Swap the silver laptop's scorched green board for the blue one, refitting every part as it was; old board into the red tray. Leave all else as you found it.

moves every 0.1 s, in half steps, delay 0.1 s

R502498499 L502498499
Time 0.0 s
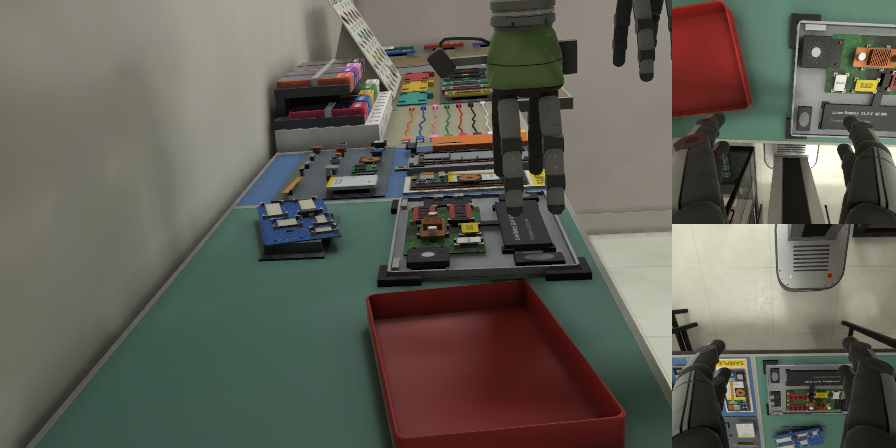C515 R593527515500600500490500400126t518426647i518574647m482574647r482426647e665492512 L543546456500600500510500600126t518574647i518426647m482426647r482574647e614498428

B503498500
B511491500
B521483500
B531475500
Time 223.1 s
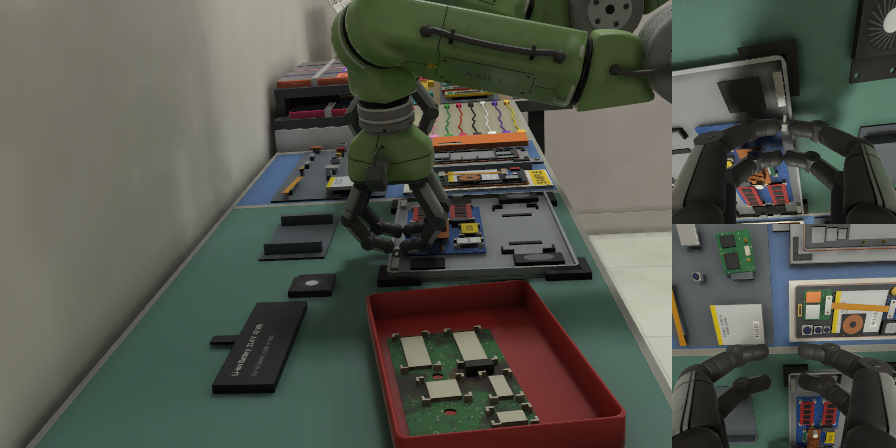C515 R516555553500600500599500489028t519478631i518522631m482522631r482478630e590512554 L513570484505598518404500527006t518511630i518490631m482493631r482507631e585519460

Lt500497499i500505497m500503497r500497497
Lt500496499i500506497m500504496
hold
L502500499t500497499r500497498
hold
L502498499m500503499
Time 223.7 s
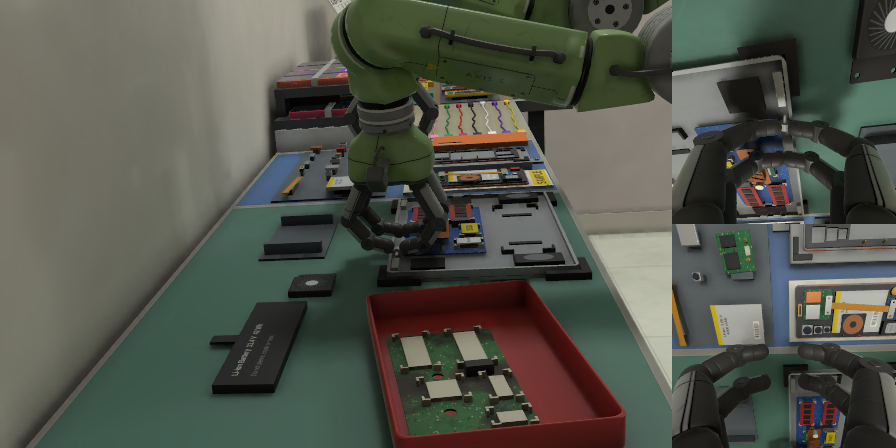C515 R516555553500600500599500489028t519478631i518522631m482522631r482478630e590512554 L513570484505598518404500527005t518511630i518490631m482494629r482507629e585519460

L502490499
L502482499
L502478499
L503480501
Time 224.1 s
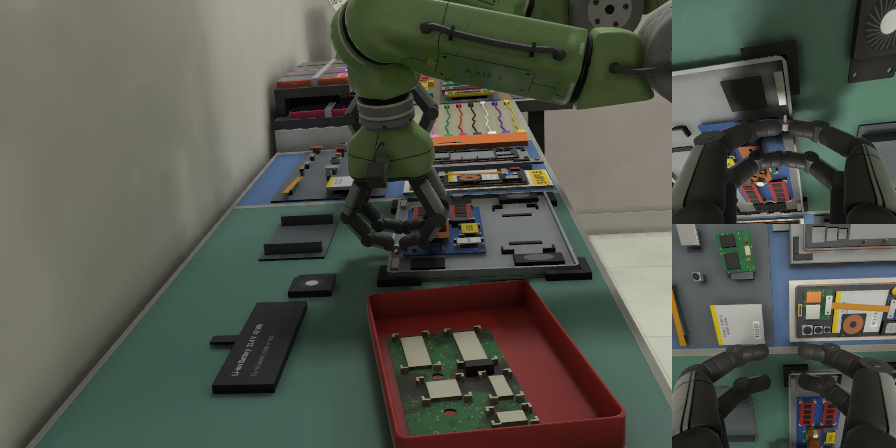C515 R515555553500600500599500489028t519478631i518522631m482522631r482478630e590512554 L513568484505598518404500527005t518511630i518490631m482494629r482507629e585518460

hold
L502496499
L502498499
hold
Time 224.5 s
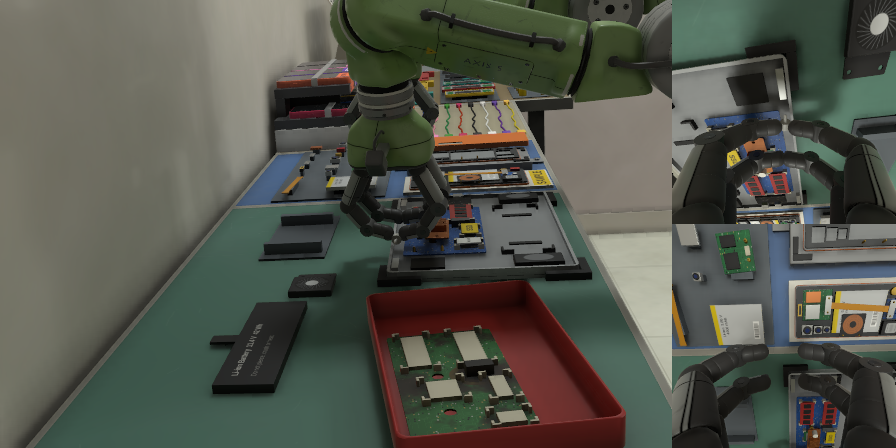C515 R516555553500600500599500489028t519478631i518522631m482522631r482478630e590512554 L513566484505598518404500527005t518511630i518490631m482494629r482507629e585517460

hold
L502494499
L500488500500502500500
L500488500500510500500
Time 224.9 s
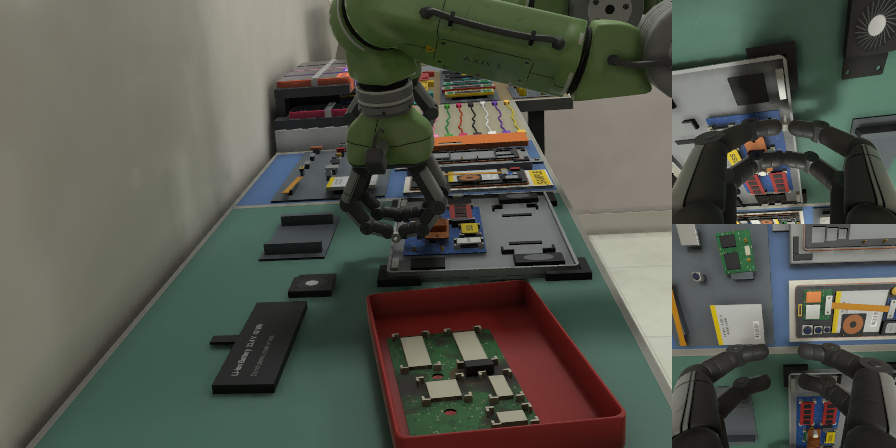C515 R515555553500600500599500489028t519478631i518522631m482522631r482478630e590512554 L513565484505598518404500527005t518511630i518490631m482494629r482507629e585517460

L501492502500518500500
L496496502500526500500
L493496503500532500500
L487494506500536500500
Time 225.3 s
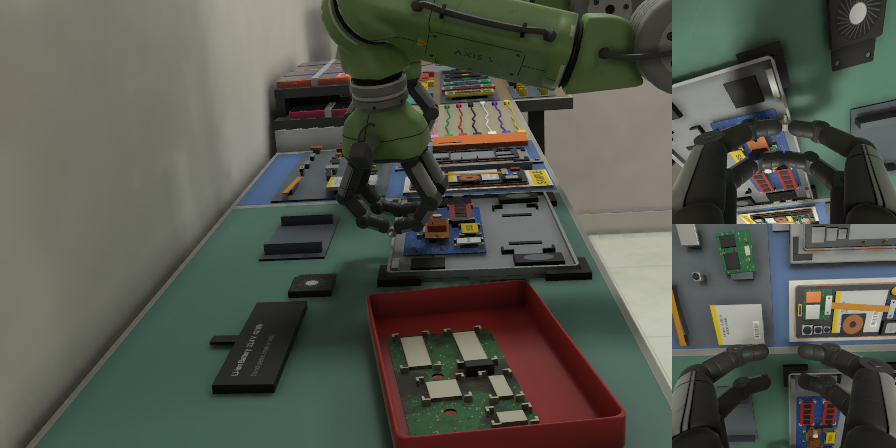C515 R516555553500600500599500489028t519478631i518522631m482522631r482478630e590512554 L512564484508598517409500542005t518511630i518490631m482494629r482507629e583515460

L485496506500538500500
L480496509501538502500
L476496510501536502500t500496498i500506498m500504498
L478498510500536500500
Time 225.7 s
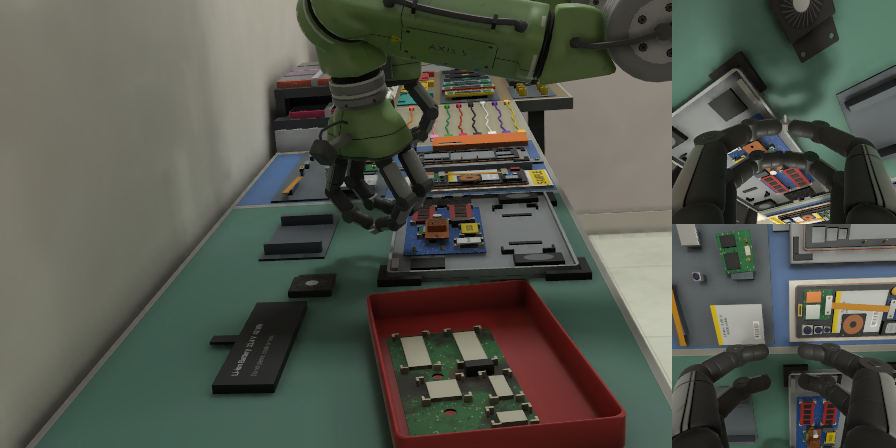C515 R515555553500600500599500489028t519478631i518522631m482522631r482478630e590512554 L508563486512598514424500565005t518511630i518490631m482494629r482507629e576512462

L480500509500536500500
L482502508500538500500
L485502506501538502500
L487504506501536502500
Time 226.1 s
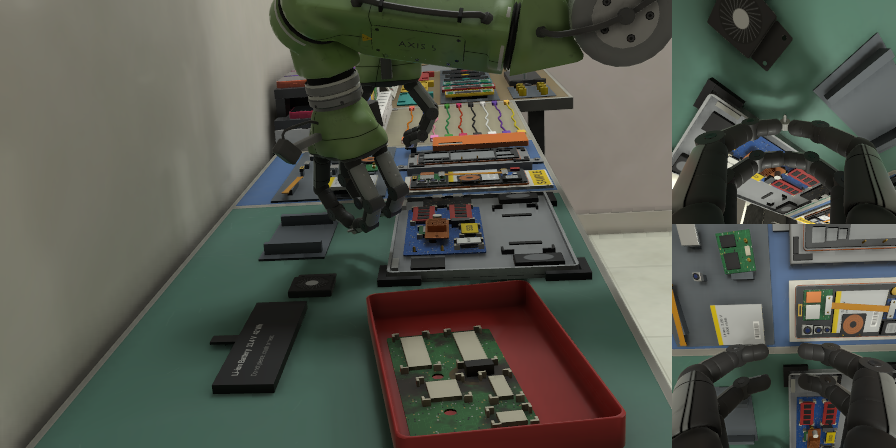C515 R515555553500600500599500489028t519478631i518522631m482522631r482478630e590512554 L503564487517598510446500584005t518511630i518490632m482494629r482507629e569508464

L492506506500536500500
L493506505498536501500
L494508502499536503500
L496510502501536502500
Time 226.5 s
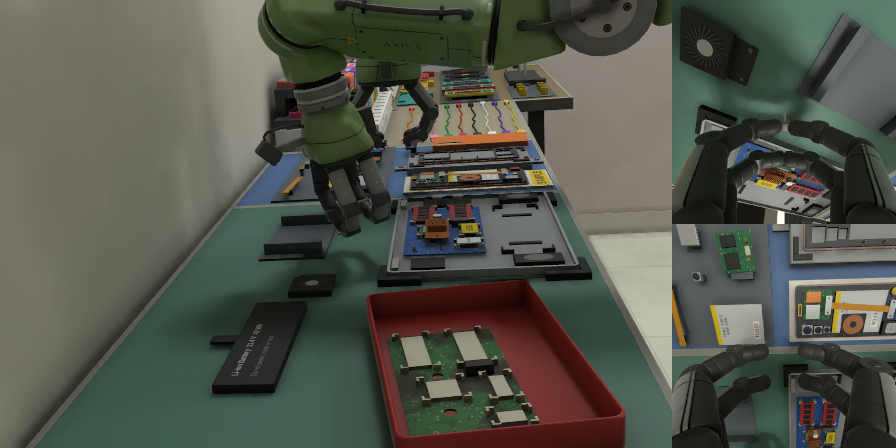C515 R515555553500600500599500489028t519478631i518522631m482522631r482478630e590512554 L501565488518598505470501596005t518511630i518490632m482494629r482507629e565505467

L501512502500534500500
L503516501500534500500
L502518499500532500500
L502516499500528500500
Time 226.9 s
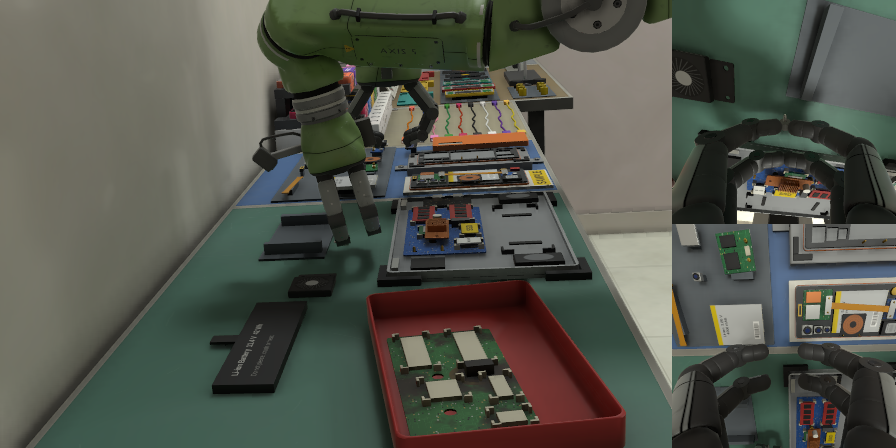C515 R516555553500600500599500489028t519478631i518522631m482522631r482478630e590512554 L501569489519598500496500600005t518511630i518490632m482494629r482507629e563504468

L502510499501520502500
L502510499501510502500
L502510499500504500500
hold
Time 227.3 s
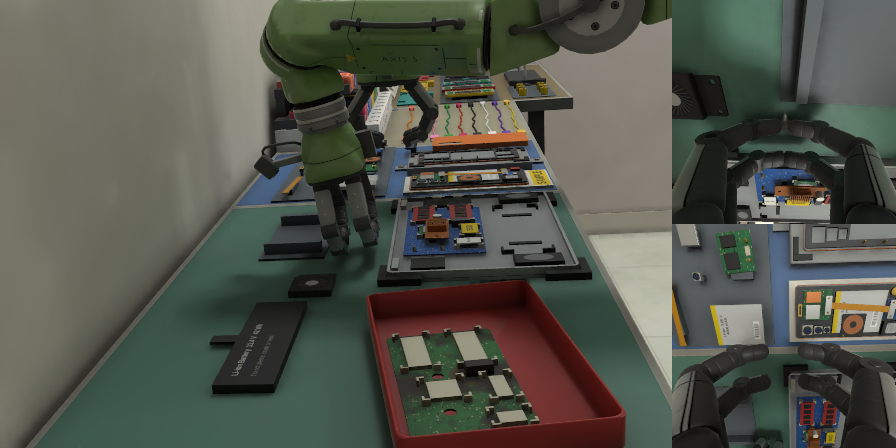C515 R516555553500600500599500489028t519478631i518522631m482522631r482478630e590512554 L501571488519598498509500600005t518511630i518490632m482494629r482507629e563505469

hold
Lt500497499i500505498m500503499r500497499
Lt500499499i500502499m500501499r500499499
Lt500501500i500499500m500499500r500501500
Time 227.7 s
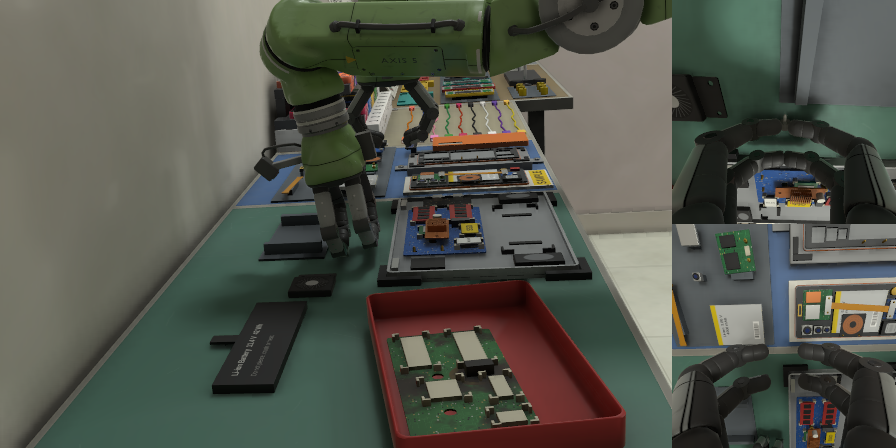C515 R516555553500600500599500489028t519478631i518522631m482522631r482478630e590512554 L501572488519598498509500600005t518511630i518490632m482494630r482507629e563505469

Lt500502500i500498500r500501500
Lt500502500i500497500m500498500r500502500
Lt500503500i500496500m500497500r500503500
Lt500507500i500493499m500490500r500509500
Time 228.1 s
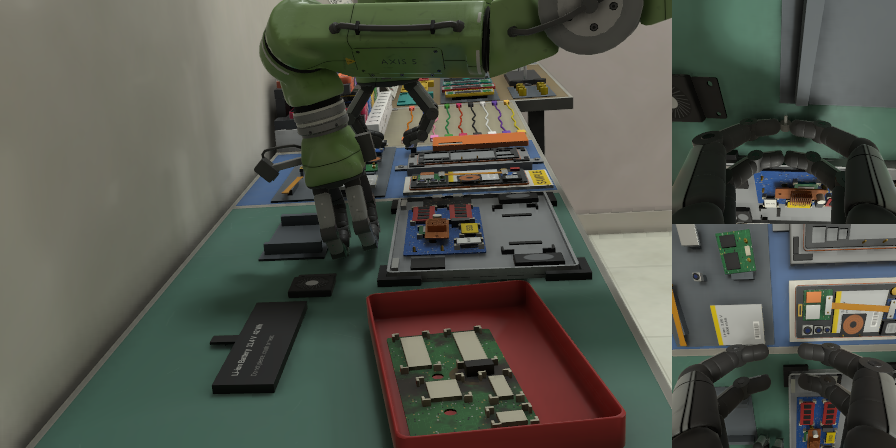C515 R515555553500600500599500489028t519478631i518522631m482522631r482478630e590512554 L501572488519598498509500600009t518513630i518488632m482493630r482509630e563505469

Lt500505500m500490501r500508501
Lr500506501
Lr500503501
hold
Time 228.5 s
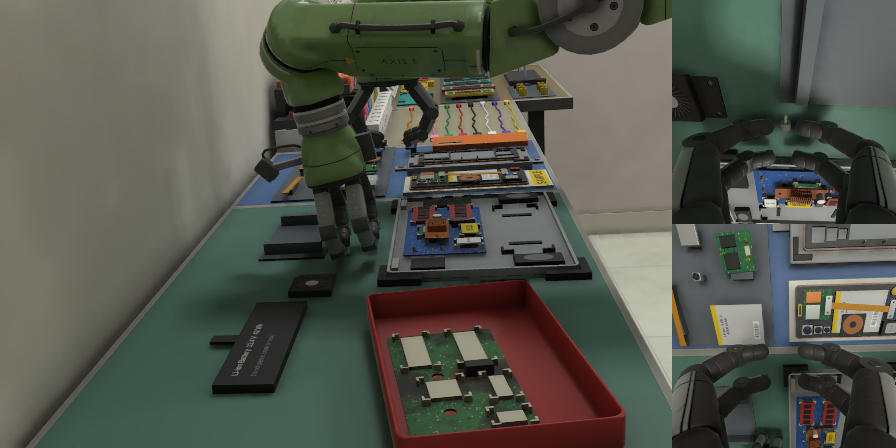C515 R516555553500600500599500489028t519478631i518522631m482522631r482478630e590512554 L501572488519598498509500600021t518519630i518482631m482483630r482517630e563505469

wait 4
L503488501
L503478501
L502474499
L502476499
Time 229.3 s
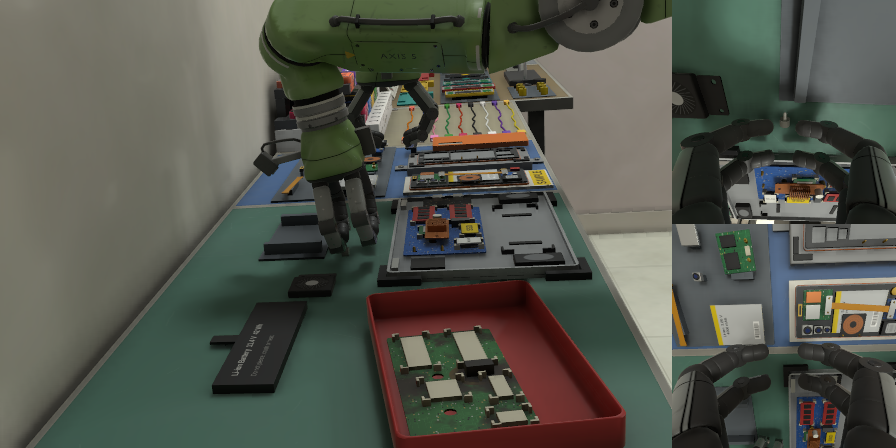C515 R515555553500600500599500489028t519478631i518522631m482522631r482478630e590512554 L501570489519598498509500600021t518519630i518482631m482482630r482517631e563504469

L502484499
hold
hold
L502498499500500504500
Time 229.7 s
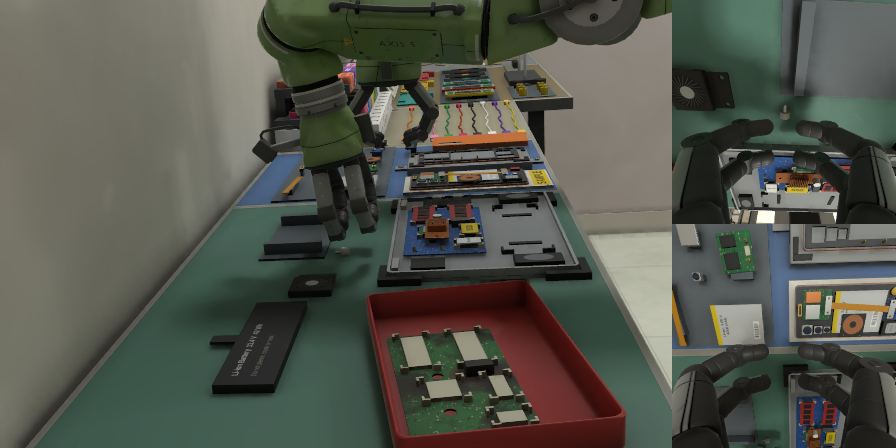C515 R516555553500600500599500489028t519478631i518522631m482522631r482478630e590512554 L501566489519598498509500600021t518519630i518482631m482482630r482517631e563502469

L502498499500500511500
L500498500502500519500
L498498501503500527500
L498498501503500533500
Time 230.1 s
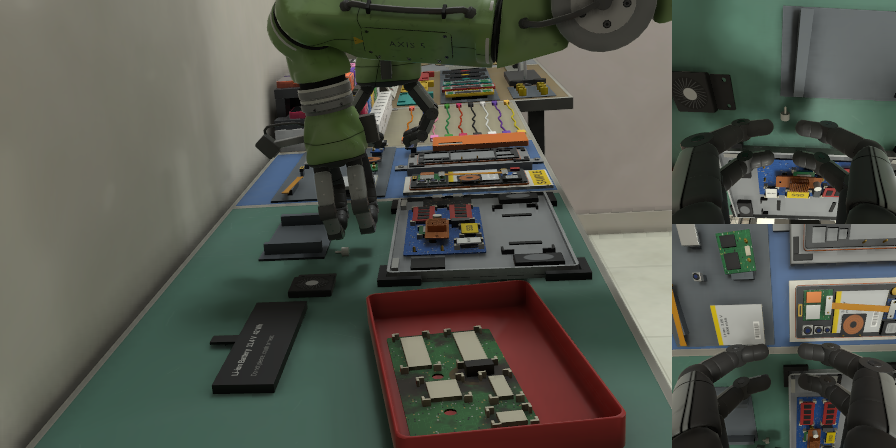C515 R515555553500600500599500489028t519478631i518522631m482522631r482478630e590512554 L500566489511599498509500600021t518519630i518482631m482482630r482517631e567505468

L498498501502500536500
L498496501503500538500
L497498499503500538500
L497498499503500538500
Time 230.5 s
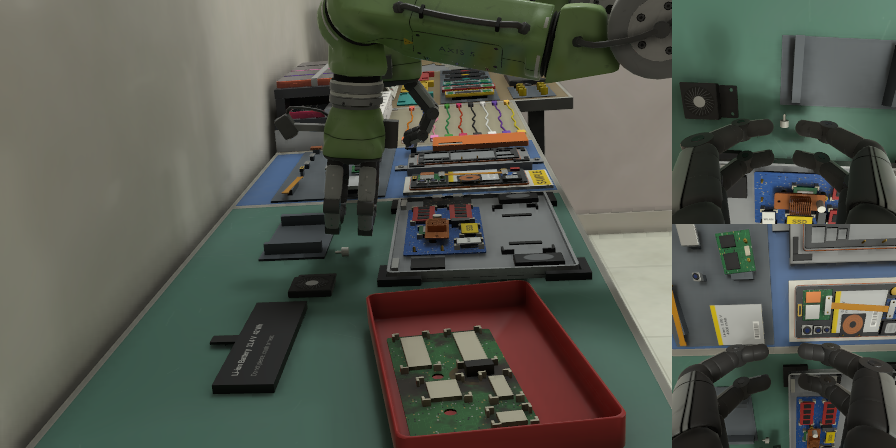C515 R516555553500600500599500489028t519478631i518522631m482522631r482478630e590512554 L498566489485599501509501600021t518519630i518482631m482482630r482517631e581513465

L497498499503500538500
L498500501504500540500
L496500502504500540500
L496498500504500540500
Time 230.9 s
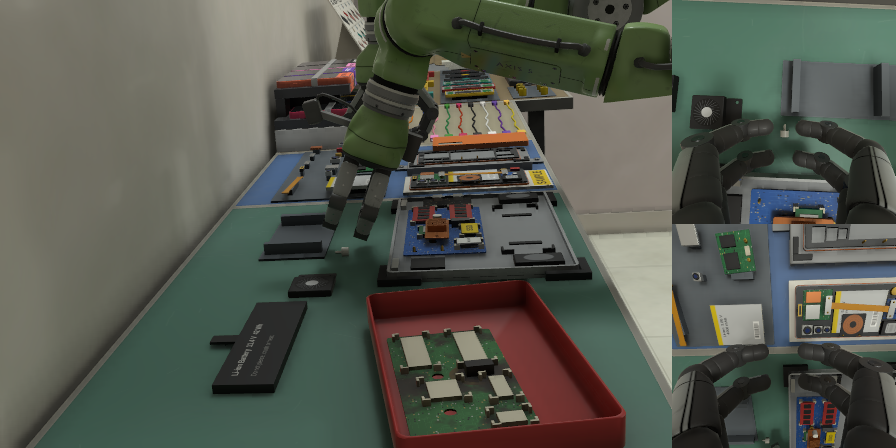C515 R516555553500600500599500489028t519478631i518522631m482522631r482478630e590512554 L497566489458591503509501600021t518519630i518482631m482482630r482517631e595519461

L496500500504500540500
L496500502504500540500
L496500502504500540500
L496500500503500538500
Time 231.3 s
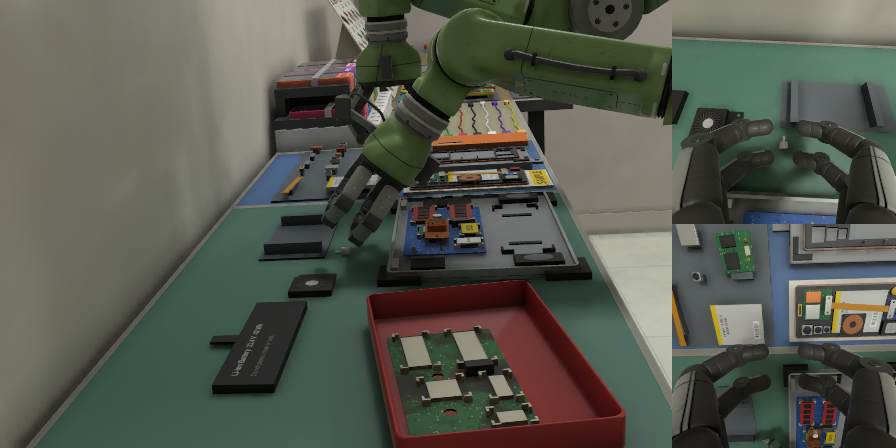C515 R516555553500600500599500489028t519478631i518522631m482522631r482478630e590512554 L495565489434575505508500600021t518519630i518482631m482482630r482517631e607523456

L496500500503500538500
L496498500502500536500
L496500502503500532500
L498500501501500523500
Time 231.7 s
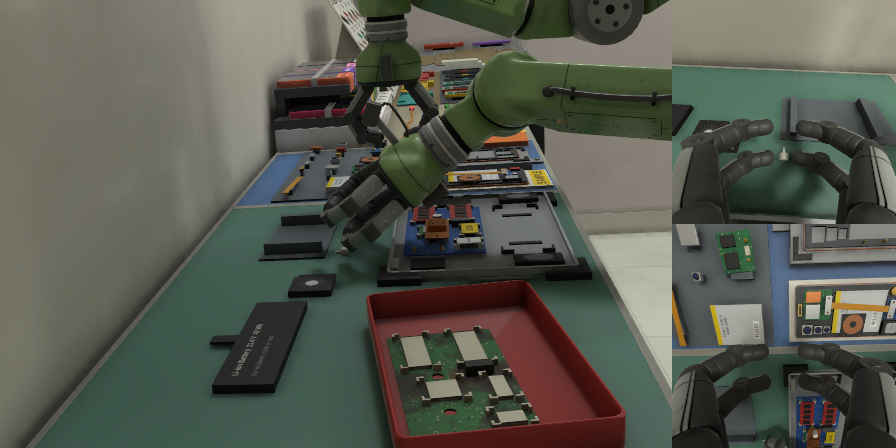C515 R516555553500600500599500489028t519478631i518522631m482522631r482478630e590512554 L493565489417555507508500600021t518519630i518482631m482482630r482517631e615526452

L500500500502500514500
L500498500501500508500
hold
hold
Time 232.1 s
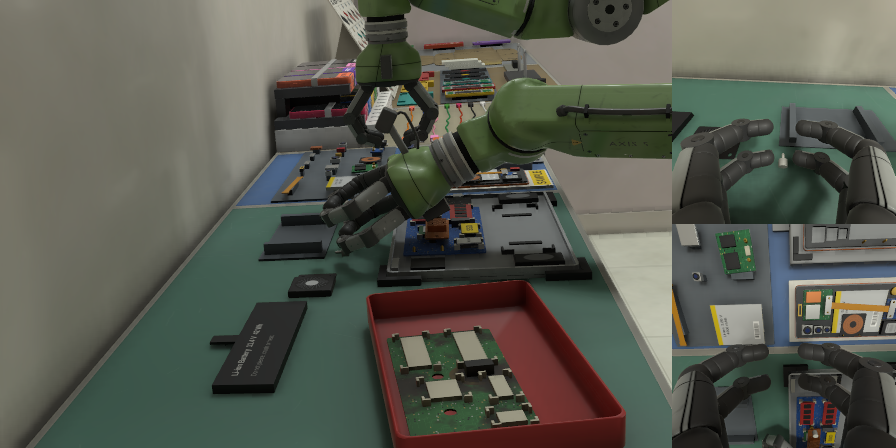C515 R515555553500600500599500489028t519478631i518522631m482522631r482478630e590512554 L492565489411544507508500600021t518519630i518482631m482482630r482517631e617528451

hold
L502508499
L502518499500498500500
L502520499
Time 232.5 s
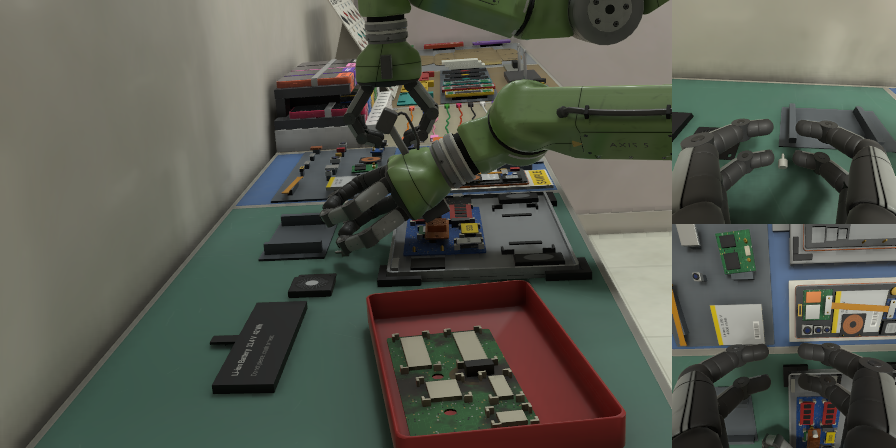C515 R516555553500600500599500489028t519478631i518522631m482522631r482478630e590512554 L492565490410544507508500600021t518519630i518482631m482482630r482517631e617528451

L502516499
L502508499
hold
hold
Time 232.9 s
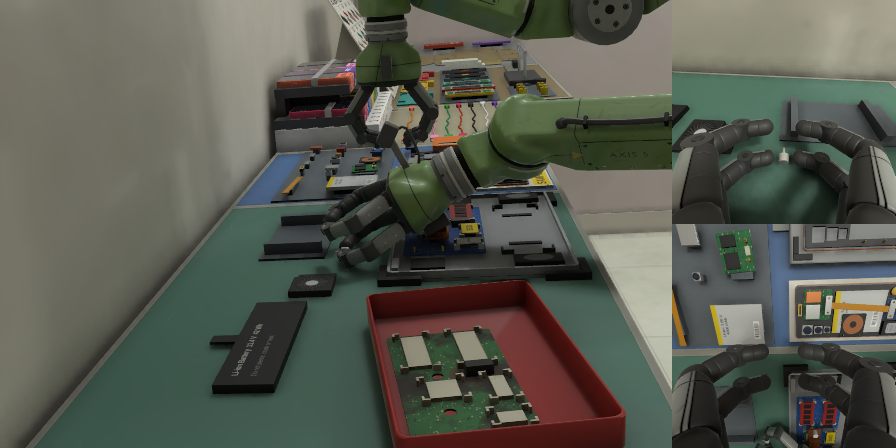C515 R515555553500600500599500489028t519478631i518522631m482522631r482478630e590512554 L492569489410544506507500600021t518519630i518482631m482482630r482517631e617528451

Lr500501500
Lt500496500i500503500m500503500r500497500
Lt500494500i500505500m500505500r500495500
Li500505500
Lt500496500i500505500m500505500r500495500
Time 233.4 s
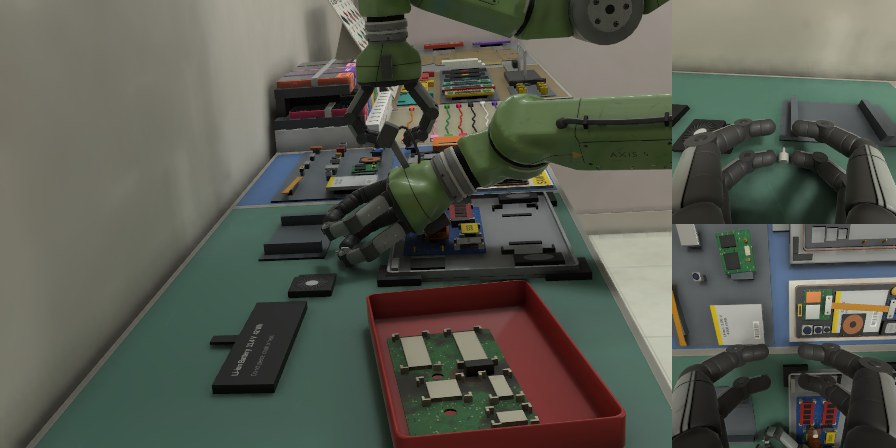C515 R516555553500600500599500489028t519478631i518522631m482522631r482478630e590512554 L492569489410544506507500600013t518514630i518485631m482485631r482515631e617528451

Lt500497500i500505500m500505500r500495500
Lt500497500i500505500m500505500r500495500
Lt500497500i500505500m500499500r500500499
Lt500497500i500505500m500499499r500500499
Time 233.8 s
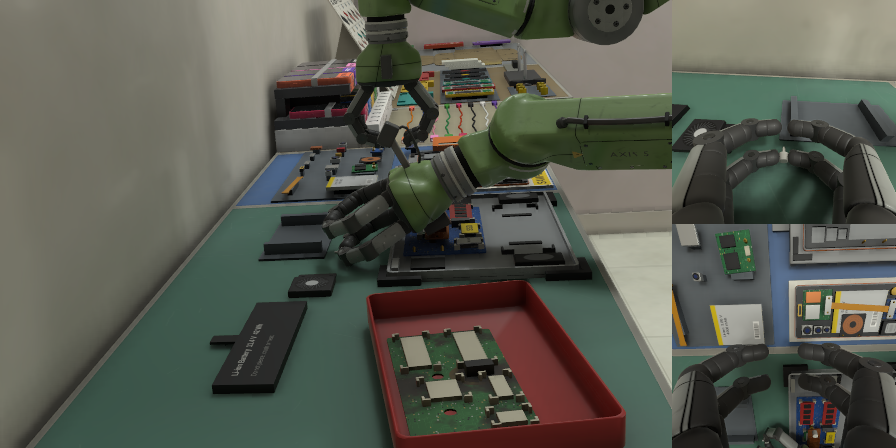C515 R516555553500600500599500489028t519478631i518522631m482522631r482478630e590512554 L492569489410544507507500600004t518510631i518490631m482488631r482512631e617528451

Lt500496500i500505500
Lt500496500
Lt500501500i500501499m500501500r500499500
Lt500500498i500504497m500503498r500497498
Lm500503499
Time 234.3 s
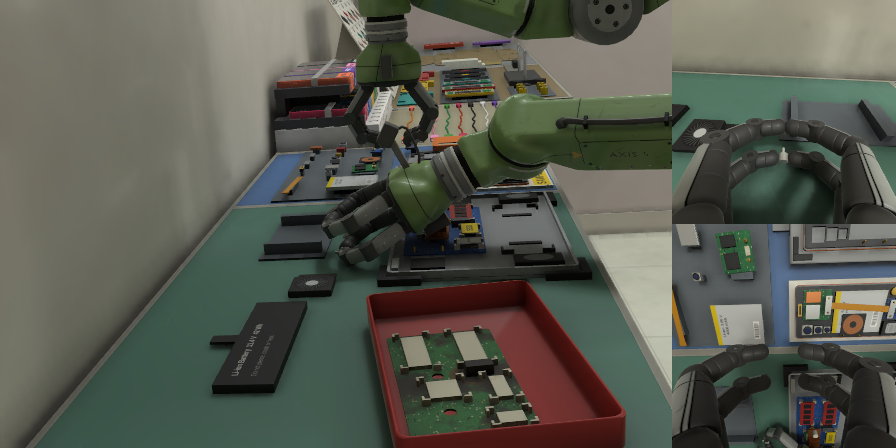C515 R516555553500600500599500489028t519478631i518522631m482522631r482478630e590512554 L492569489410544506507500600000t518508631i518494631m482487630r482512631e617528451

Lt500497498i500505497m500505498r500495498
L503496501t500498499i500503498m500504499r500496499
L503488501
L500478500i500503499m500503499r500497499
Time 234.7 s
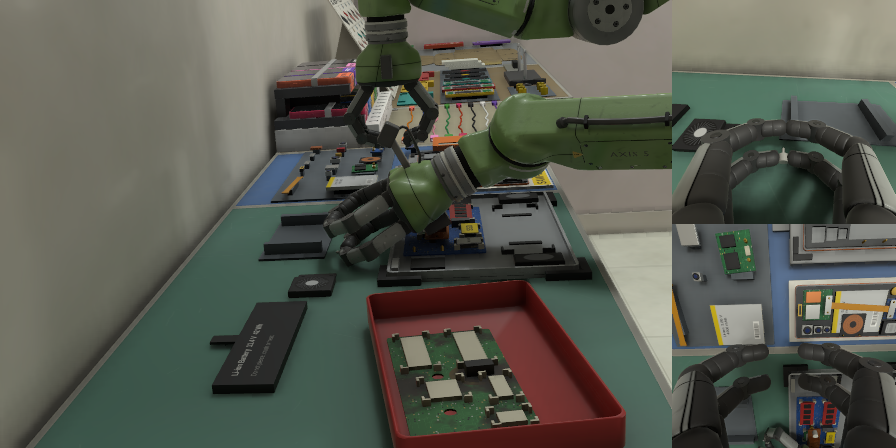C515 R516555553500600500599500489028t519478631i518522631m482522631r482478630e590512554 L493568489410544506507500600000t518508630i518495630m482488630r482511630e617528451

L500474500
L502474499
L503484501
hold
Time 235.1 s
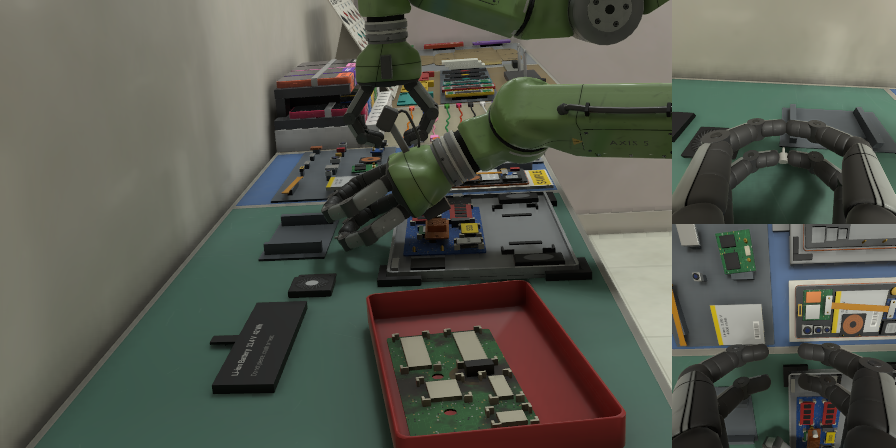C515 R516555553500600500599500489028t519478631i518522631m482522631r482478630e590512554 L492564489410544507507500600000t518508630i518495631m482488630r482511630e617527451

L500498500
hold
hold
L504490498i500502498
L504482498500498500500t500499499
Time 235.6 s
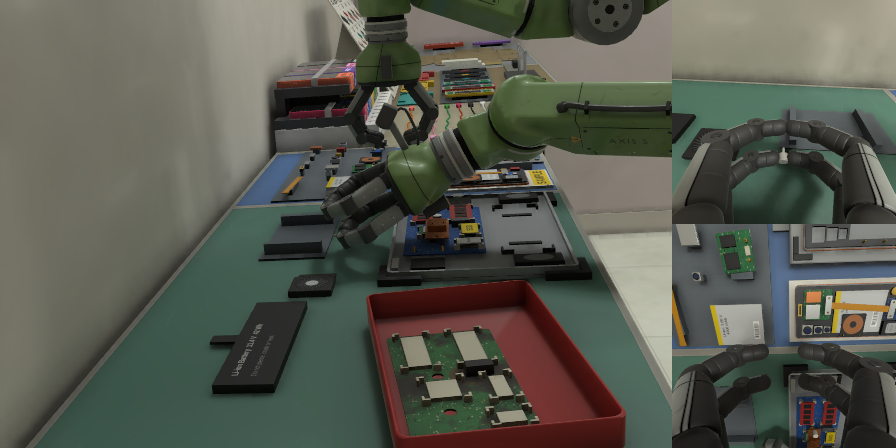C515 R515555553500600500599500489028t519478631i518522631m482522631r482478630e590512554 L492563489410544507507500600000t518508630i518495631m482488630r482511630e617527451

L506484499505494496500
L506490499509488490500
L508492499513482484500
L513492499515478480500
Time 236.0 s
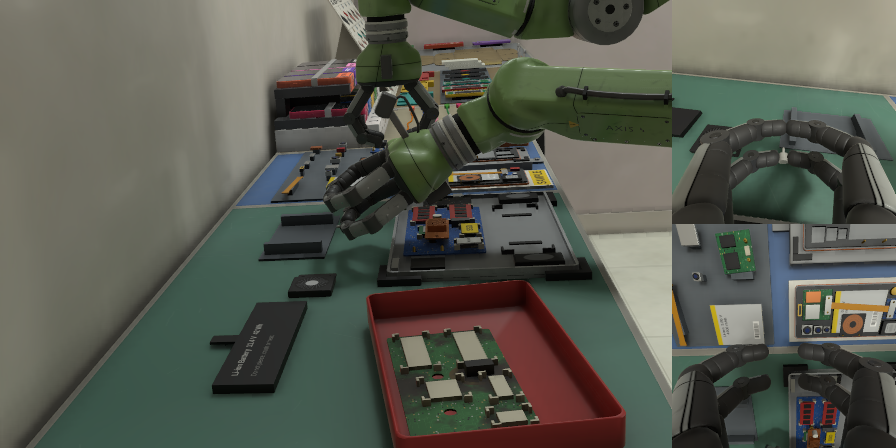C515 R516555553500600500599500489028t519478631i518522631m482522631r482478630e590512554 L493561489412548503501495600000t518508630i518495630m482488630r482511630e617527451

L519492498517476479500
L524494494519476479500
L525494493518474477500
L525496493518474477500
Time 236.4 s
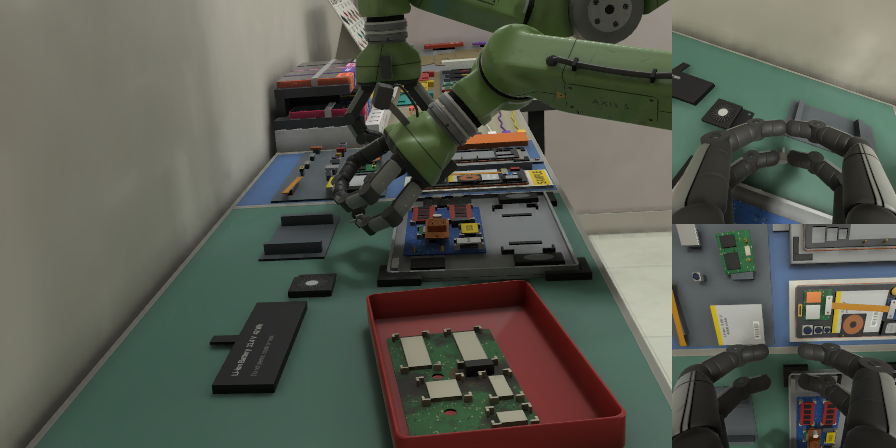C515 R515555553500600500599500489028t519478631i518522631m482522631r482478630e590512554 L498560488421561496481483597000t518508630i518495630m482488630r482511630e614526452

L524498496518476477500
L522498495518476477500
L520496496518474477500
L519496494518474477500
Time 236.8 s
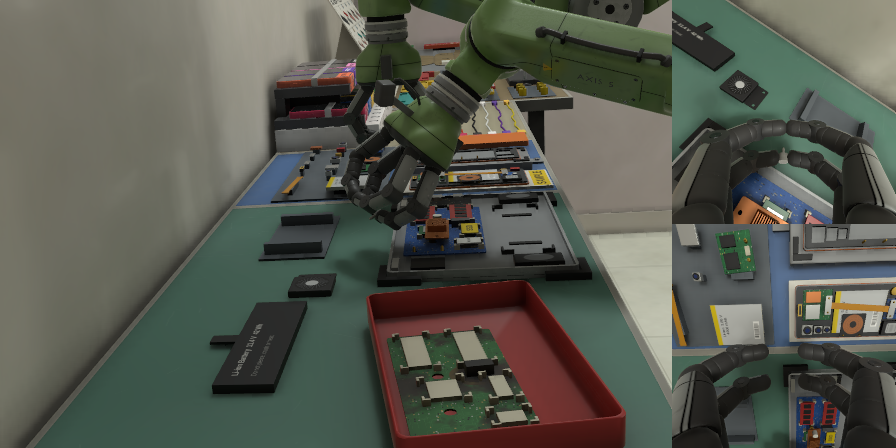C515 R516555553500600500599500489028t519478631i518522631m482522631r482478630e590512554 L503560487434575492460475588000t518508630i518495630m482488630r482511630e611524454

L519496494518474477500
L519496494518474477500
L521498493518476477500
L521498493516476478500
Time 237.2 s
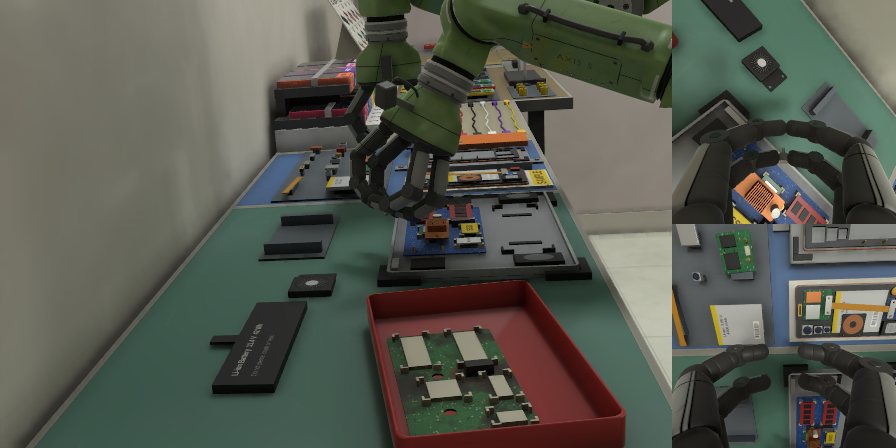C515 R516555553500600500599500489028t519478631i518522631m482522631r482478630e590512554 L507560486450586492440472575000t518508630i518495630m482488630r482511630e606522457

L521498493516474478500
L521498493518474477500
L519498494518476477500
L519498494518476477500
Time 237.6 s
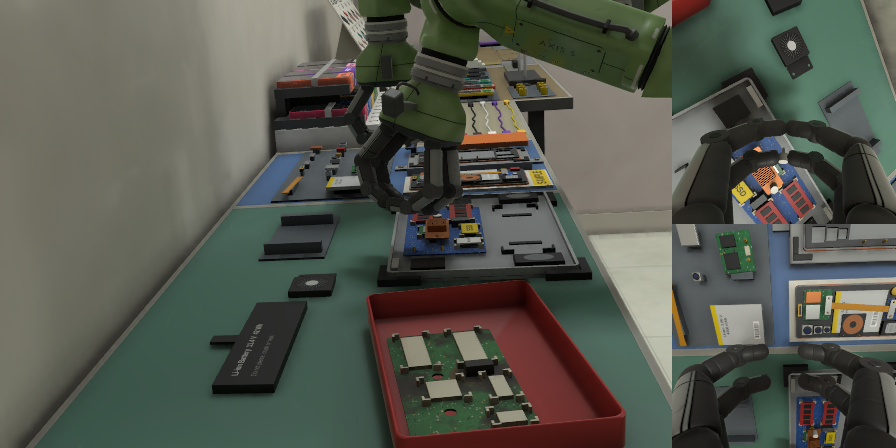C515 R516555553500600500599500489028t519478631i518522631m482522631r482478630e590512554 L512560484466594496423475558000t518508630i518495630m482488630r482511630e603521458

L521498493518474477500
L521498493518474477500
L521500493519476479500
L518502492519476479500
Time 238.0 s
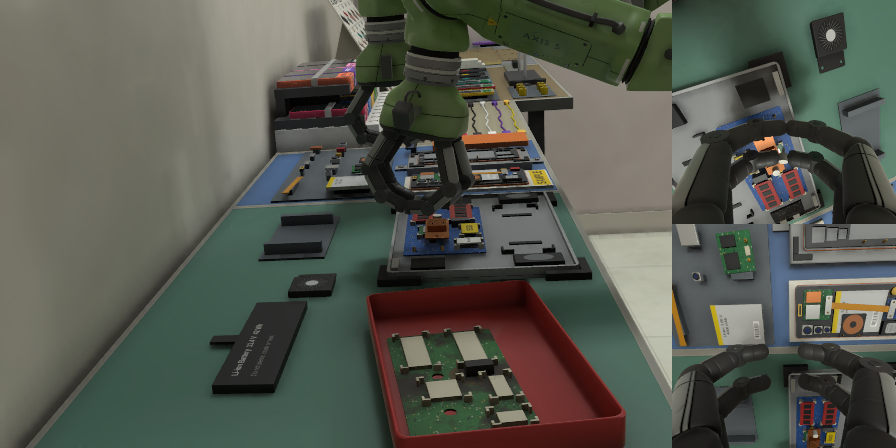C515 R515555553500600500599500489028t519478631i518522631m482522631r482478630e590512554 L517560483482598505410482539000t518508630i518495630m482488630r482511630e599519459

L517504493518474477500
L515504494516476478500
L513504494515478480500
L511506495514482483500
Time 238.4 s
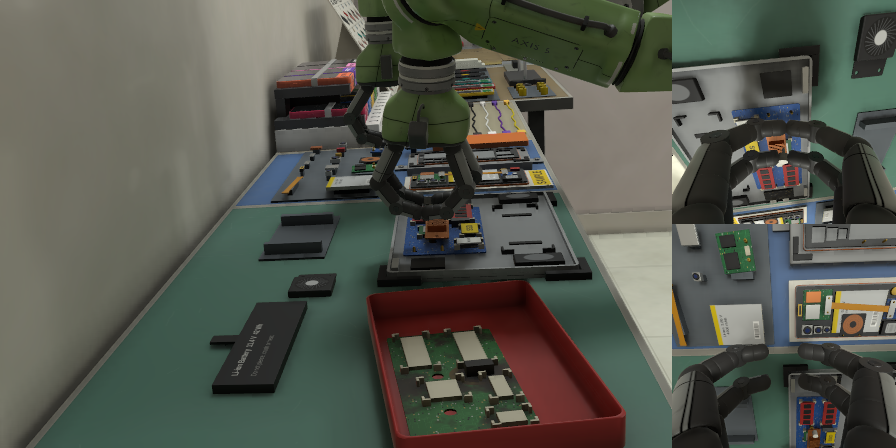C515 R515555553500600500599500489028t519478631i518522631m482522631r482478630e590512554 L520561482497599516402493520000t518508630i518495630m482488630r482511630e596518459

L511510495510488489500
L512514497504492494500
L510518498
L508522499500500500500
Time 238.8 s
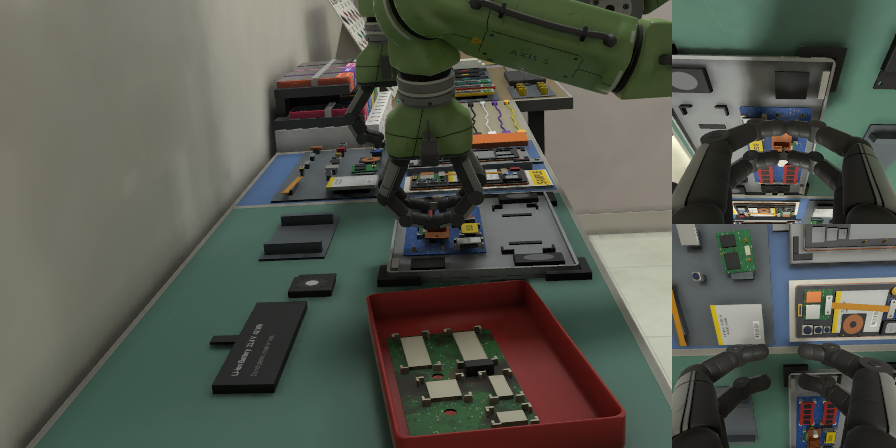C515 R515555553500600500599500489028t519478631i518522631m482522631r482478630e590512554 L522563482502597522401500511000t518508630i518495630m482488630r482511630e595518458

L506514499
hold
L502500499
hold
hold
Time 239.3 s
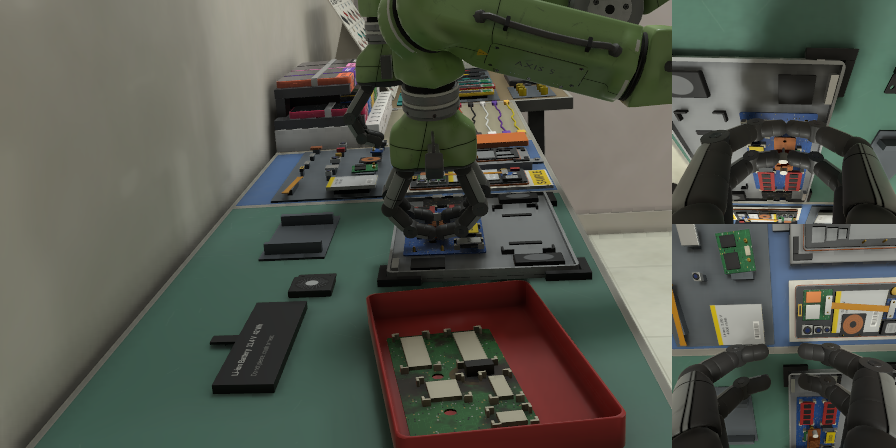C515 R515555553500600500599500489028t519478631i518522631m482522631r482478630e590512554 L523566482502597522401500511000t518508630i518495630m482488630r482511630e597520458

L500506500
L500512500
L500510500
L500506500
L502504499500498500500
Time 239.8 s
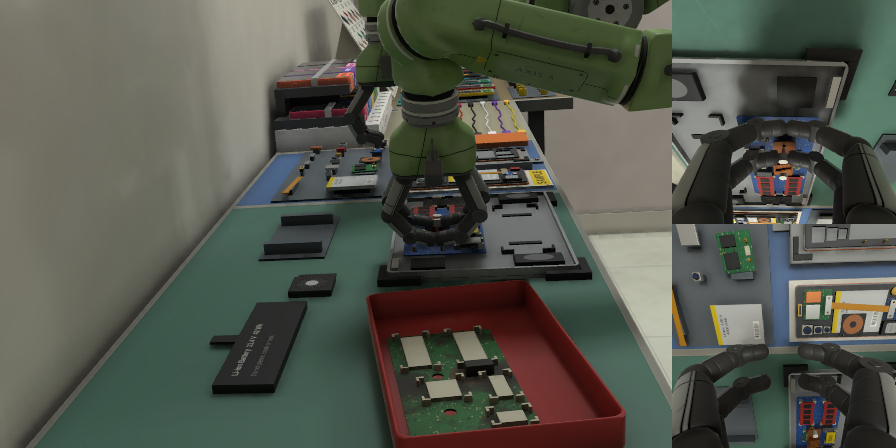C515 R515555553500600500599500489028t519478631i518522631m482522631r482478630e590512554 L523568482502597522401500512000t518508630i518495630m482488630r482511630e597520458

hold
hold
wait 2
L500500500
L500502500
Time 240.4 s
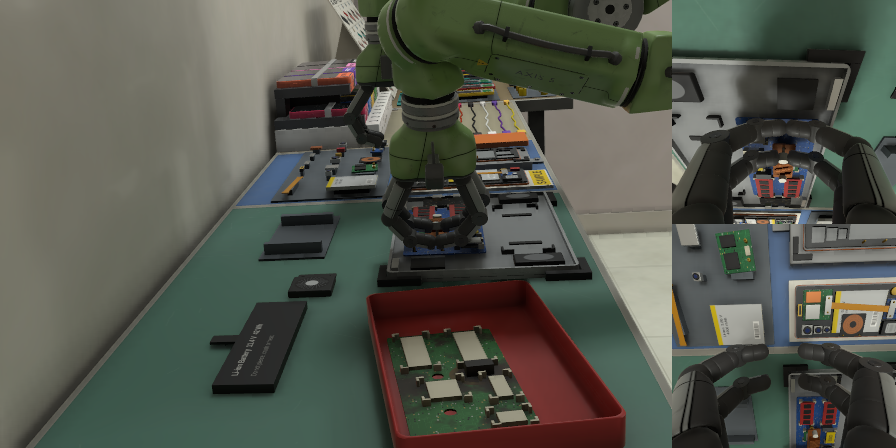C515 R516555553500600500599500489028t519478631i518522631m482522631r482478630e590512554 L523568482502597522401500511000t518508630i518495630m482488630r482511630e597521458

L502502499
L502502499
L502502499
hold
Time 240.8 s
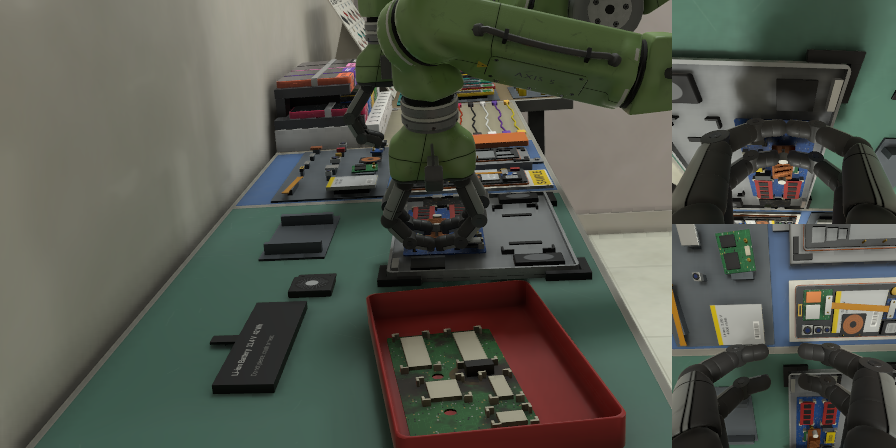C515 R515555553500600500599500489028t519478631i518522631m482522631r482478630e590512554 L523569481502597522401500511000t518508630i518495630m482488630r482511630e597521458

hold
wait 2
L503500501
hold
L502500499
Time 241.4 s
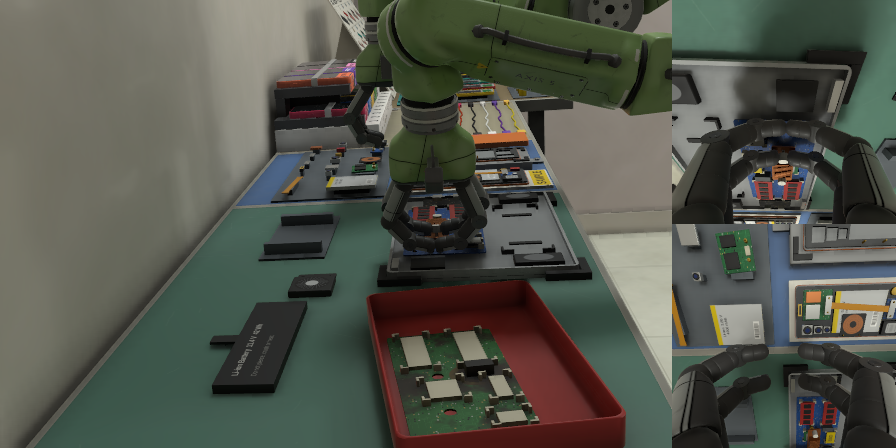C515 R515555553500600500599500489028t519478631i518522631m482522631r482478630e590512554 L523569481502597522401500511000t518508630i518495630m482488630r482511630e597521458

L502500499
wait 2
Li500502499
Lt500502500i500498500m500501499r500499499
Lt500506501i500492501m500498500r500503500
Lt500509501i500488500m500495500r500505500
